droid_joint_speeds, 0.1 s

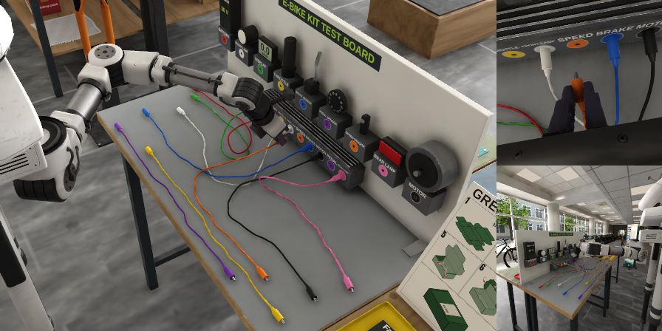R joints -51 98 93 103 -72 -70 -62, 851 4 72, 49 3 -87, 7 -100 0, 13. Torso joints 602. Base. Camera 141 -952 1036, 40 63 -67, 84 -54 0

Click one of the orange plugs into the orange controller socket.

[0.02, -0.09, 0.03, -0.10, 0.00, 0.11, 0.25, 1.00, 0.001, 0.000, 0.000, 0.00]
